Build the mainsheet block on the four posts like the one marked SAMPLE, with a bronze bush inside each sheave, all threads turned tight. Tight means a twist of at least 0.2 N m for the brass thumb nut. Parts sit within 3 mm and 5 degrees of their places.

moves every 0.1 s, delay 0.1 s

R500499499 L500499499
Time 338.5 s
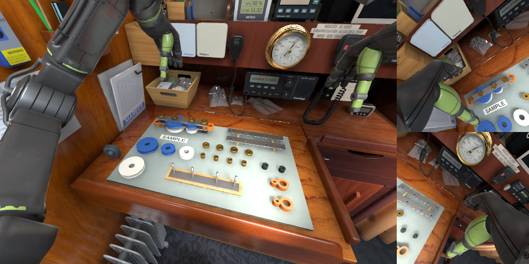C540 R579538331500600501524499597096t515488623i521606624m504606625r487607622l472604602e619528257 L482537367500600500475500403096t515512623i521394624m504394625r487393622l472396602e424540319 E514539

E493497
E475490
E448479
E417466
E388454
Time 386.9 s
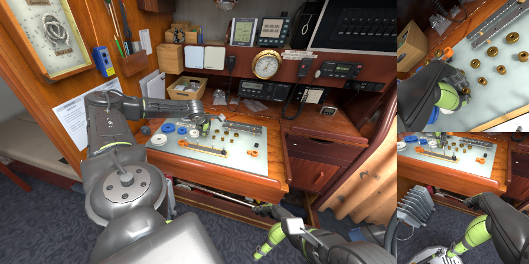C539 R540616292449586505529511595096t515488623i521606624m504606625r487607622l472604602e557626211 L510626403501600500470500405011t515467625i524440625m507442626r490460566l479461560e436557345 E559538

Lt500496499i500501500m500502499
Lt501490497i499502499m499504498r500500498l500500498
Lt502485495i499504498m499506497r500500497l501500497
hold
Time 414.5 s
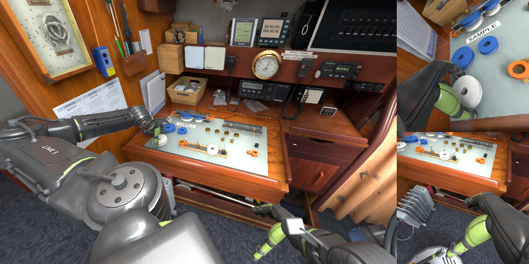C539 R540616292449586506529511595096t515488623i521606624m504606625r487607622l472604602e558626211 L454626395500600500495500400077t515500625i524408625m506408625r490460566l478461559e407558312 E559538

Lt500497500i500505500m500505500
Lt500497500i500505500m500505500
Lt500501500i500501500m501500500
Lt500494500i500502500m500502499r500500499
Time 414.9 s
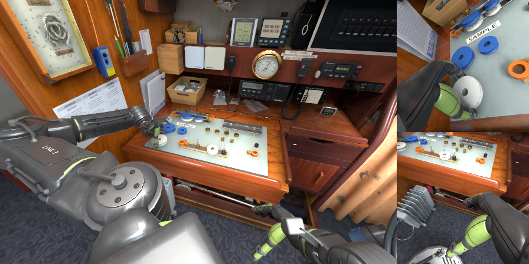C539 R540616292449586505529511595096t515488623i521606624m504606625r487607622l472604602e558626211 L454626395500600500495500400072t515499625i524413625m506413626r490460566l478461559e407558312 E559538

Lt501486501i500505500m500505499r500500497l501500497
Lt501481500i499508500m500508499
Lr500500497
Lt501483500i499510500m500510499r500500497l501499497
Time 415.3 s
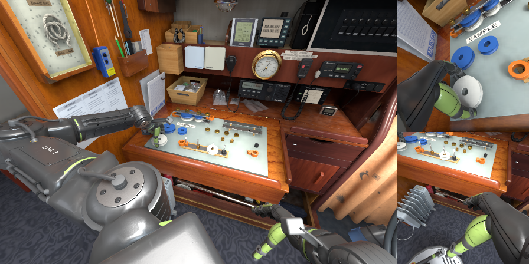C539 R540616292449586505529511595096t515488623i521606624m504606625r487607622l472604602e558626211 L454626395500600500495500400069t515497625i524413625m506412625r490460562l479461556e407558312 E559538

hold
Lt500483500r500500497
L501497500m500509499r500500497l500500498
L501490500
L503481499
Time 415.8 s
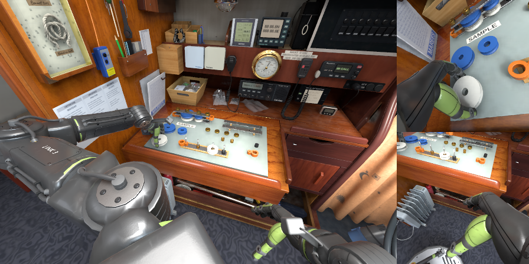C539 R540616292449586505529511595096t515488623i521606624m504606625r487607622l472604602e558626211 L454626395500600500495500400069t515497625i524413625m506413625r491460559l479460553e407558311 E559538

L511471496500502500500r499499498l500499498
L521465494500504500500e501495503
L533468491500505500500e504498509
L544476489500506500500r500498499l500499499e507500515
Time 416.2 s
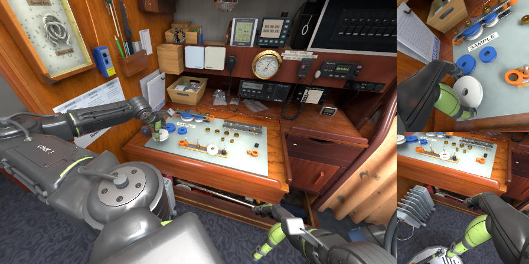C539 R540616292449586506529511595096t515488623i521606624m504606625r487607622l472604602e558626211 L460614393500600500491500400069t515497625i524413625m506413625r490459557l479459551e407556312 E559538

L549485488500507500500e511500521
L550490487500507500500e514500524
L550494487500507500500e517500526
L550496487500507500500e519500527
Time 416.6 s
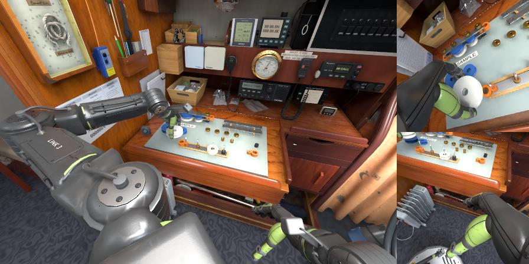C539 R540616292449586505529511595096t515488623i521606624m504606625r487607622l472604602e557626211 L480608388500600500482500402069t515497625i524413625m506413625r490457556l478458551e413556322 E559538

L545500488500506500500e520500526
L538503489500506500500e518500522
L528508492500505500500
L519512494500505499500
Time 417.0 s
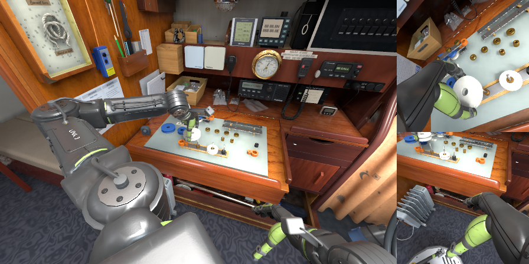C539 R540616292449586505529511595096t515488623i521606624m504606625r487607622l472604602e557626211 L498609383500600500472500404069t515497625i524413625m506413625r490457556l478458551e420556332 E559538

L509517497
L502520499500501500500
L500519499
L501516499
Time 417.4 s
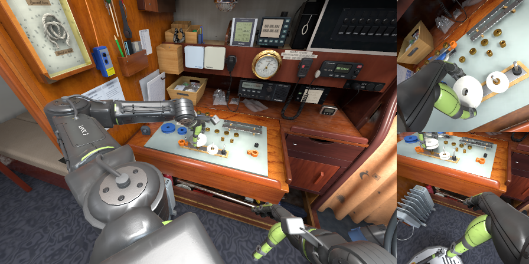C539 R540616292449586505529511595096t515488623i521606624m504606625r487607622l472604602e557626211 L502617383500600500469500405069t515497625i524413625m506413625r490457556l478458551e422555333 E559538

L500509499
hold
hold
hold
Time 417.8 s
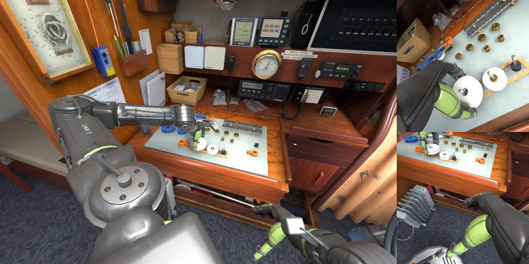C539 R540616292449586505529511595096t515488623i521606624m504606625r487607622l472604602e557626211 L502620382501600500469500405069t515497625i524413625m506413625r490457556l478458551e423555334 E559538

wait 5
L500499500
L500500500
L500502499
L501504499
L501504499
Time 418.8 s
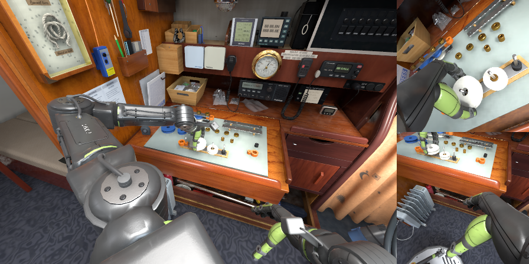C539 R540616292449586505529511595096t515488623i521606624m504606625r487607622l472604602e557626211 L501621383501600500469500405069t515497625i524413625m506413625r490457556l478458551e423555334 E559538

L501504499
L500504499
L500504499
L500504499
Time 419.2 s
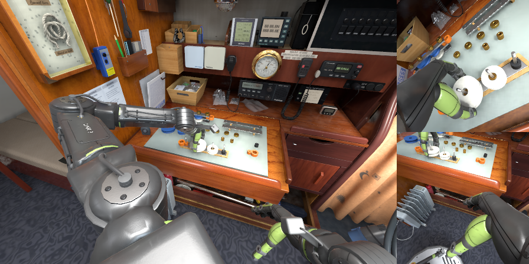C539 R540616292449586505529511595096t515488623i521606624m504606625r487607622l472604602e557626211 L501624383501600500469500405069t515497625i524413625m506413625r490457556l478458551e423555334 E559538

L501502499
L501500500
hold
hold
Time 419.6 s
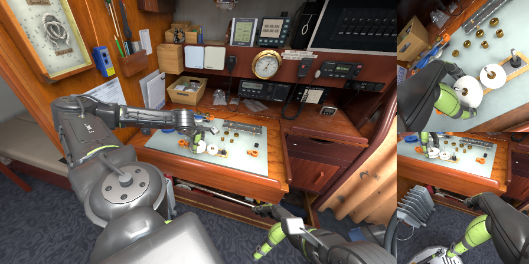C539 R540616292449586505529511595096t515488623i521606624m504606625r487607622l472604602e557626211 L501625383501600500469500405069t515497625i524413625m506413625r490457556l478458551e423555335 E559538

hold
Lt501491500i500504500m500504500
Lt499500500i500501500m500501500
Lt500502500i500498500m500498500
Lt500504500i500496500m500496500
Lt500505500i500491500m500491500r500501502l500501501
Li500493500m500493500r500503503l501503503
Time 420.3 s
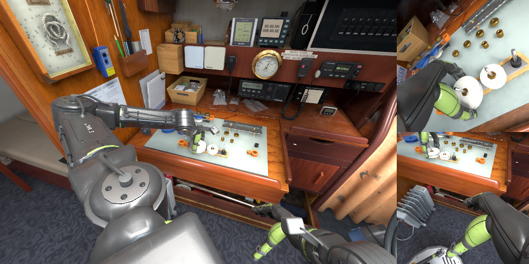C539 R540616292449586505529511595096t515488623i521606624m504606625r487607622l472604602e557626211 L501625383501600500469500405079t515502625i524408625m506408626r490458556l478459551e423555335 E559538

Lt501500500r500502506l501502505
Lt500498500r500501504
Lr500500503
Lr500500502l500499503
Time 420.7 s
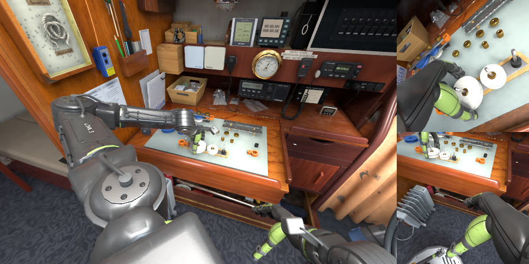C539 R540616292449586505529511595096t515488623i521606624m504606625r487607622l472604602e557626211 L501625383501600500469500405083t515502625i524404625m506404625r490460562l479461556e423555335 E559538

L501494499r500500502
L501486499r500500502l500500503
L501474499r500500502
L502463500r500500502e495502496
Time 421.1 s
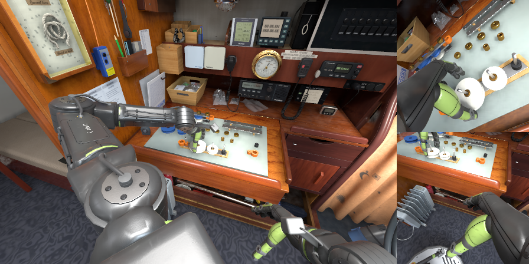C539 R540616292449586505529511595096t515488623i521606624m504606625r487607622l472604602e557626211 L502619383501600500469501405083t515502625i524404625m506404625r490460564l478460559e422555334 E559538

L513464506t500489500i500512500m500512500e507504507
L530476516r500500501e525503522
L542489522t500489500i500511500m500512500
L546495525t500490500i500511500m500512500
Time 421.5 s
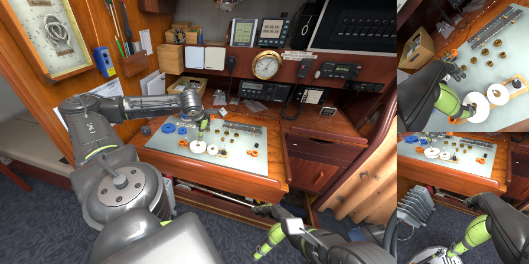C539 R540616292449586506529511595096t515488623i521606624m504606625r487607622l472604602e557626211 L512609389501600500469500405061t515492625i524416625m506416625r490460566l479461559e431556341 E559538

L546498524t500490500i500512500m500512500
L546500524t500490500i500511500m500511500
L545502524t500492500m500506500
L544504524t500499499m500502499
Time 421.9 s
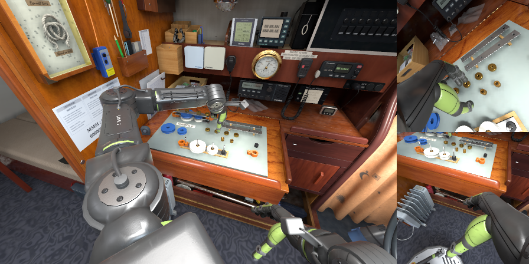C539 R540616292449586505529511595096t515488623i521606624m504606625r487607622l472604602e557626211 L532609400500600500469500405037t515480625i524428626m506429626r490460566l479461559e451556352 E559538

L544506524t501493499i499505499m500505499r500500498l500500499
L544508524t500498500i500501500m500501500r499500500l500501500e550501511
L541513522t501492499i499503499m500503499r500500499l500500499
L537517520t500501500i500498500m500498500r500500501l501500501
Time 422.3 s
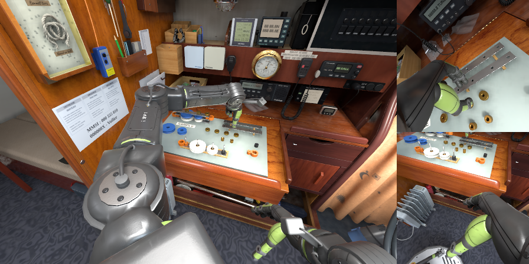C539 R540616292449586505529511595096t515488623i521606624m504606625r487607622l472604602e557626211 L551613410500600499469500405029t515476624i524431625m506431625r490460565l478461559e472557356 E559538

L527520515i500498500
L515518509
L505513504m500499501
L501506500
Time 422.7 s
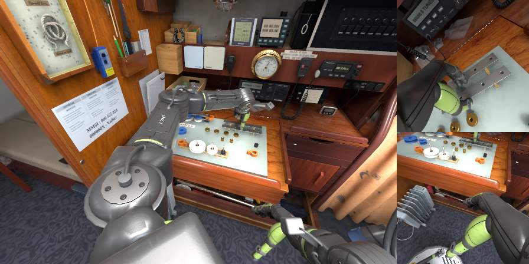C539 R539616291449586505529511595096t515488623i521606624m504606625r487607622l472604602e557626211 L559621415500600500469500405032t515477624i523430625m506430625r490460566l479461560e483561356 E559538

hold
hold
L499498499
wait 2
L499498499
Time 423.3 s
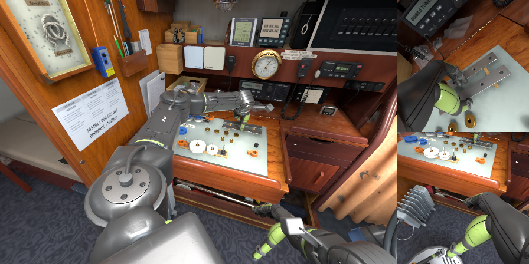C539 R540616292449586505529511595096t515488623i521606624m504606625r487607622l472604602e557626211 L559622415500600500469500405033t515477624i524430625m506429626r490460566l479461560e483561356 E559538

L498497499
hold
hold
hold
L501503498500499500500
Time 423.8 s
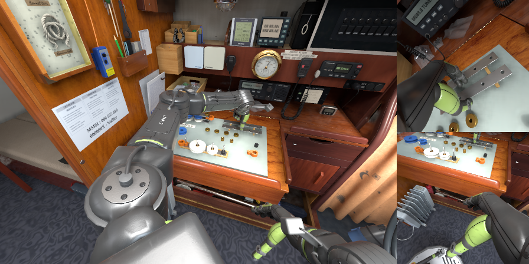C539 R540616292449586505529511595096t515488623i521606624m504606625r487607622l472604602e557626211 L558621415500600500469500405033t515477624i524430625m506429626r490460566l479461560e482561356 E559538

L501507497
L500509498
L499509499
L499505499
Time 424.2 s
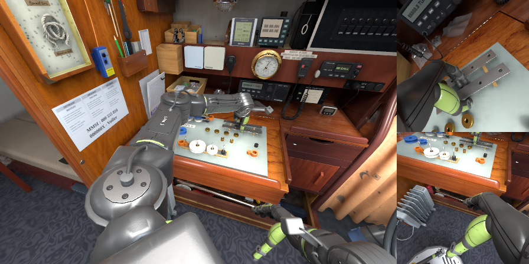C539 R540616292449586505529511595096t515488623i521606624m504606625r487607622l472604602e557626211 L559625415500600500470500405033t515477624i524430625m506429626r490460566l479461560e483562356 E559538

hold
Lm500499500
Lt500496500i500504500m500505500
hold
Li500504500m500505500
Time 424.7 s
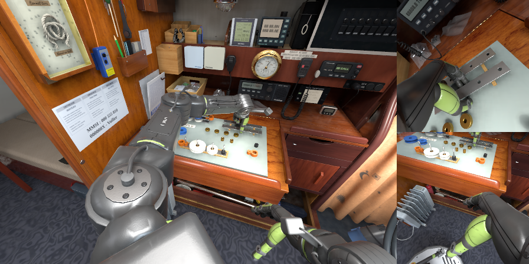C539 R540616292449586505529511595096t515488623i521606624m504606625r487607622l472604602e557626211 L559626415500600500470500405029t515476624i524431625m506432625r490460566l479461560e483563356 E559538

Lt500497500i500504500m500500499
Lt500497500i500504500
Lt500502500i500504500m500499500
Lt500497500i500501500m500503500
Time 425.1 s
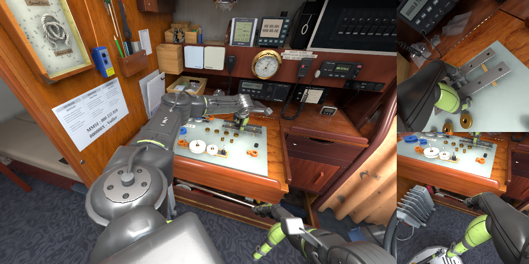C539 R540616292449586505529511595096t515488623i521606624m504606625r487607622l472604602e557626211 L558626415500600500470500405024t515473624i524435626m506433625r490460566l479461560e483563356 E559538

Lt501490498i499504499m500506499r500499498l500500498
Lt501482495i499506497m500508497r500500497
Li499507497m500507497l501500497
Lt501483495i499509497m500509497r500500497
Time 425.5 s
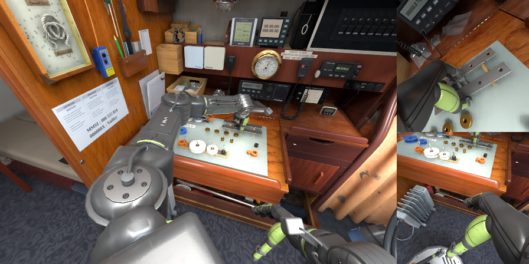C539 R540616292449586505529511595096t515488623i521606624m504606625r487607622l472604602e557626211 L558626415500600500470500405021t515472624i523435625m506435625r490460564l479461558e483563356 E559538

Li499509498r500500497l501500498
Ll500500498
Lr500500497l500500498
hold
Lr500499497l500499498
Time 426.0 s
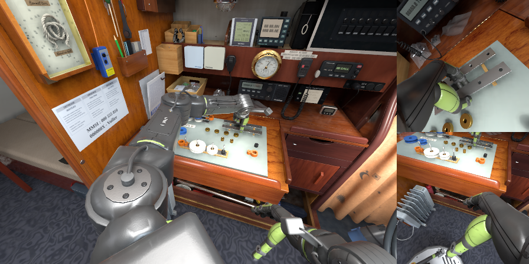C539 R540616292449586505529511595096t515488623i521606624m504606625r487607622l472604602e557626211 L558626415500600500470500405021t515472624i524436625m507436625r490460559l479460554e483563356 E559538

hold
L500498498
L501498498r499499498l500499498
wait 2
Lt502483495r500498499l500499499
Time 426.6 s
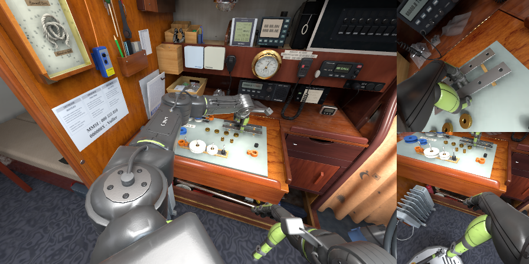C539 R540616291449586505529511595096t515488623i521606624m504606625r487607622l472604602e557626211 L559626414500600500470500405021t515472624i524436625m507436625r490459556l478459551e484563356 E559538

hold
L499494499
L499485499
L494474495
L486466488
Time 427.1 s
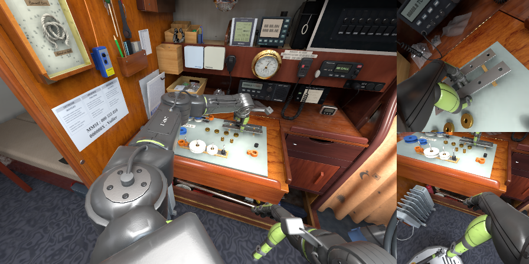C539 R540616291449586505529511595096t515488623i521606624m504606625r487607622l472604602e557626211 L558623414500600500470500405021t516472624i524436625m507436625r490457556l478458551e481561356 E559538

L475465482e466485501
L467471476
L461479472
L459486471
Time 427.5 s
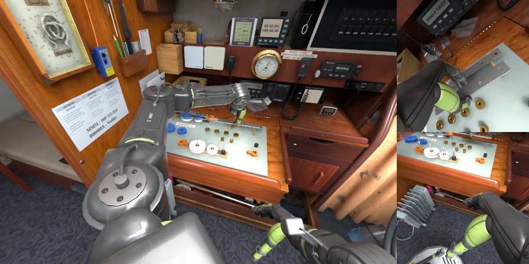C539 R539616291449586505529511595096t515488623i521606624m504606625r487607622l472604602e557626211 L547610406501600501470501405021t516472624i524436625m507436625r490457556l478458551e464556355 E559538

L459489471
L459492470
L458496469500499500500
L457499469
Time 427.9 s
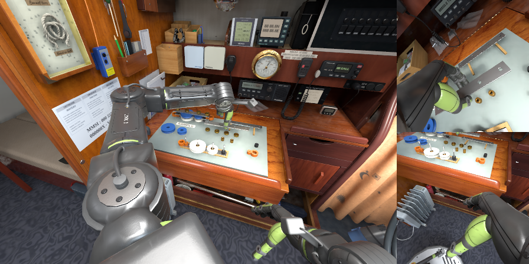C539 R540616292449586505529511595096t515488623i521606624m504606625r487607622l472604602e557626211 L530607394501600501470501405021t516472624i524436625m507436625r490457556l478458551e444556349 E559538

L459502471
L462506472
Re500500500 L470509477e471502479
L480510485
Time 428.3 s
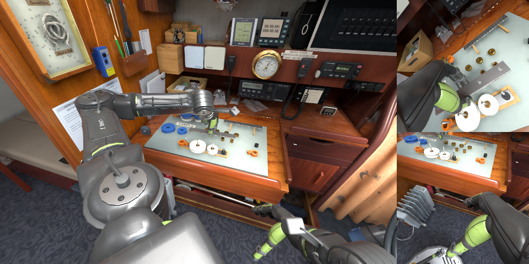C539 R540616292449586505529511595096t515488623i521606624m504606625r487607622l472604602e557626211 L513609382501600501471501404021t516472624i524436625m507436625r490457556l478458551e429556339 E559538

L490508492
L497504497499500501500
hold
hold
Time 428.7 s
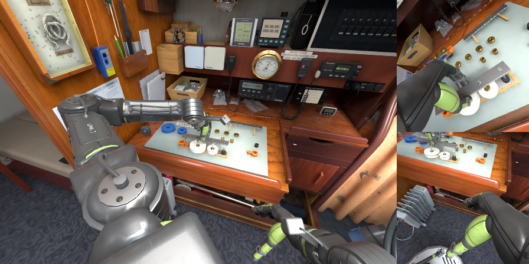C539 R540616292449586505529511595096t515488623i521606624m504606625r487607622l472604602e557626211 L509612380501600500471500404021t516472624i524436625m507436625r490457556l478458551e427556337 E559538

L500498499
hold
L500499500500501501500
L500501500501502501500
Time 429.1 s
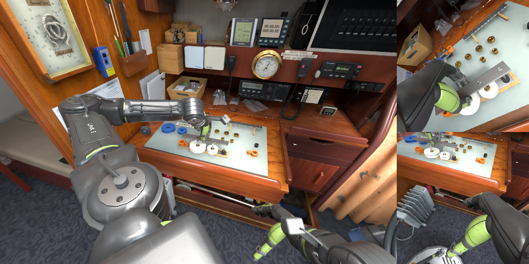C539 R540616292449586505529511595096t515488623i521606624m504606625r487607622l472604602e557626211 L509612380500600500470500404021t516472624i524436625m507436625r490457556l478458551e427556337 E559538

L500502500
L500503499500500500500
L500503499
L501504499
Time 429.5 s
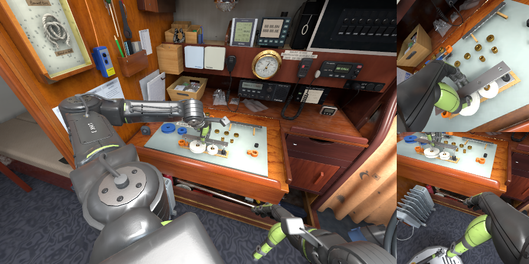C539 R540616292449586505529511595096t515488623i521606624m504606625r487607622l472604602e557626211 L508614380500600501470500405021t516472624i524436625m507436625r490457556l478458551e427556337 E559538

L501504499
L500502499
L500500499
hold
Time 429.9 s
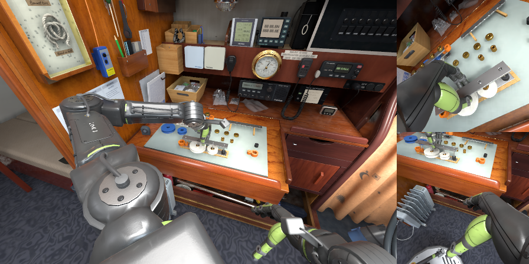C539 R540616292449586505529511595096t515488623i521606624m504606625r487607622l472604602e557626211 L508616380500600501470500405021t516472624i524436625m507436625r490457556l478458551e427556338 E559538

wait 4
L501498499
hold
hold
hold
L501505499
L501511499
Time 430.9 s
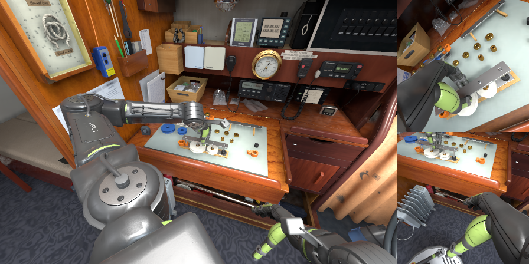C539 R540616292449586505529511595096t515488623i521606624m504606625r487607622l472604602e557626211 L509617380500600501470500405021t516472624i524436625m507436625r490457556l478458551e427556338 E559538

L500512499
L500510499
L500506499
hold
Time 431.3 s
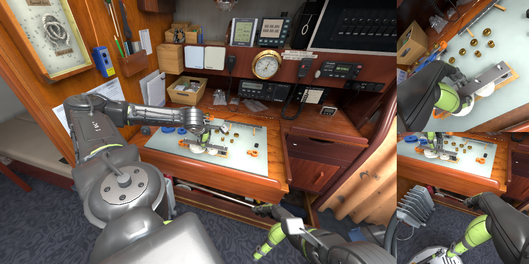C539 R540616292449586505529511595096t515488623i521606624m504606625r487607622l472604602e557626211 L509622380500600500469500405021t516472624i524436625m507436625r490457556l478458551e428556339 E559538

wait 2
L500499499t501492498i500504499m499505498
Lt499500500i500501500m500501500
L501498499t500502500i500498500m500498500
Lt500504500i500496500m500495500
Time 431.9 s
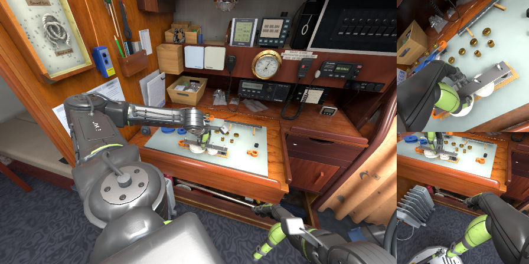C539 R540616292449586505529511595096t515488623i521606624m504606625r487607622l472604602e557626211 L509622380500600501470500405023t516473624i524435625m507435625r490457556l478458551e428556339 E559538

Lt500505500i500493500m500492500r500501502l500501501
Lt500504500m500494500r500503503l501503503
Lr500502506l500501504
Lr500501504l501502504
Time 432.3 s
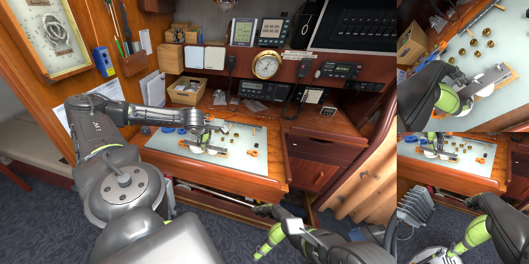C539 R540616292449586505529511595096t515488623i521606624m504606625r487607622l472604602e557626211 L509622380500600501470500405034t515478624i524429625m507428625r490459558l478460553e428556339 E559538

Lr500500503l501501506
Lr500500502
L500494499r500500502l500500503
L500485499r500500502
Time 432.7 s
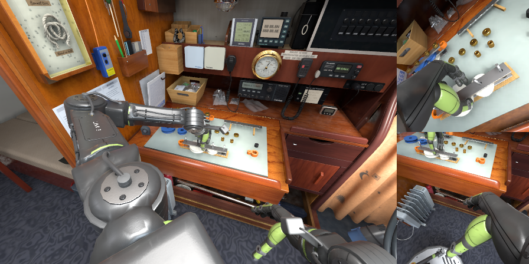C539 R540616292449586505529511595096t515488623i521606624m504606625r487607622l472604602e557626211 L509622380500600500470500405035t515478624i524428625m507428625r490459563l479461559e428556339 E559538

L505475500r500500502l500500501
L514468500r500500502
L529472501t500499500i500501500m500501500r500500502
L543483503t500493499i499504499m499503499r500500501l500500499
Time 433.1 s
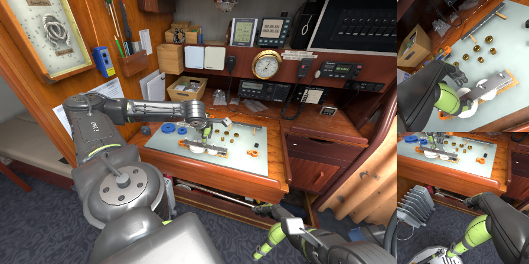C539 R540616292449586505529511595096t515488623i521606624m504606625r487607622l472604602e558626211 L513611381500600501470501405035t515478624i524428625m507428625r490460565l479461560e432556342 E559538

L553493504t500499500i500501500m500501500l501500500
L555498504t500493499i499504499m500504499r500500499l500500499
L554501504t499499501i500502501m500503501r500500501l501500500
L553502503t500496500i500502500m500502500r500501500e551499517
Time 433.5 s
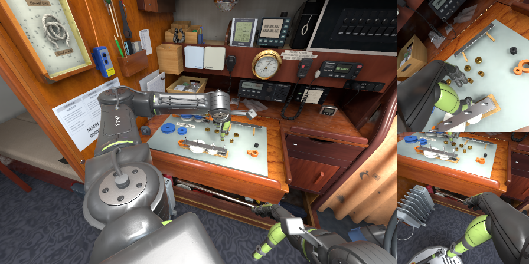C539 R540616292449586505529511595096t515488623i521606624m504606625r487607622l472604602e557626211 L537609383499600500470500405026t515472624i523432625m507432625r490460565l479461559e453557352 E559538

L553505503500500499500t500501501m500501501r500500501l500500501e551499513
L553507503t500501500e551499509
L550513503
L546516503
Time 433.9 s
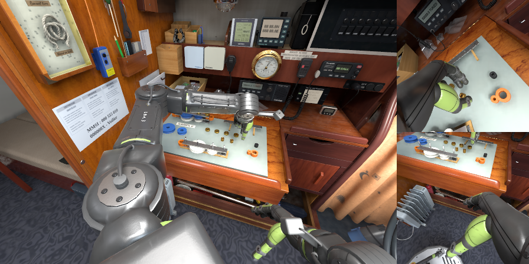C539 R540616292449586505529511595096t515488623i521606624m504606625r487607622l472604602e557626211 L557612384500600500470500405026t515473624i524433625m506433626r490460566l479461560e475556356 E559538

L535520502
L519519501
L507514500
L501506499
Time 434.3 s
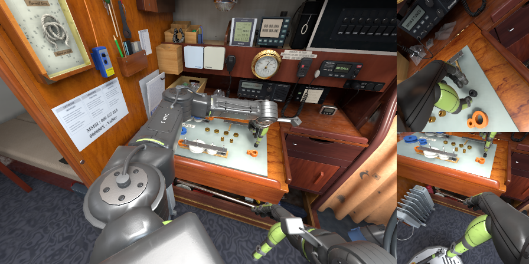C539 R539616292449586505529511595096t515488623i521606624m504606625r487607622l472604602e557626211 L570620385500600500470500405026t515474624i524432625m506433626r490460566l478461560e486560356 E559538

hold
hold
hold
hold
hold
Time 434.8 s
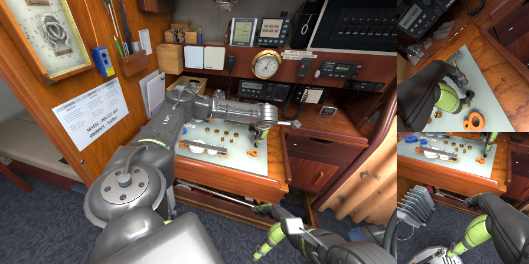C539 R540616292449586505529511595096t515488623i521606624m504606625r487607622l472604602e557626211 L570621385500600500470500405026t515474624i524432625m506433626r490460566l478461560e486560356 E559538

hold
L499498499
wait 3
L499502498
L499506498
L499510498
